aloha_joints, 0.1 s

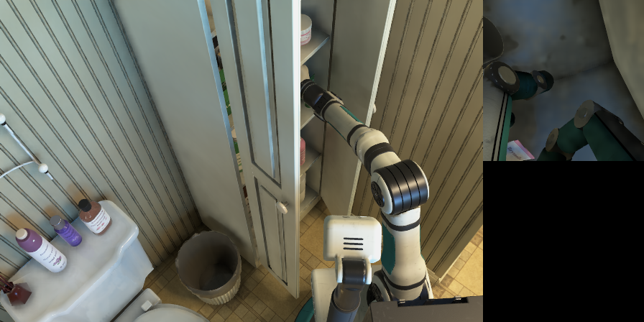R joints -16 15 106 141 33 -70, 743 281 987, 81 58 -7, 58 -78 23, 61, tips 0 -28 147, -20 7 93, 17 23 147, -35 48 147, -56 -18 147. Torso joints 378. Camera -305 296 2146, 52 7 -85, -3 -99 -10
[-0.273, 0.258, 1.844, 2.460, 0.570, -1.223, 0.39, 0.000, -0.028, 0.147, -0.020, 0.007, 0.093, 0.017, 0.023, 0.147, -0.035, 0.048, 0.147, -0.056, -0.018, 0.147, 0.378]

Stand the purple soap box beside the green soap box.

[-0.284, 0.359, 1.706, 2.371, 0.567, -1.134, 0.39, 0.000, -0.028, 0.147, -0.020, 0.007, 0.093, 0.016, 0.023, 0.147, -0.035, 0.048, 0.147, -0.056, -0.018, 0.146, 0.378]
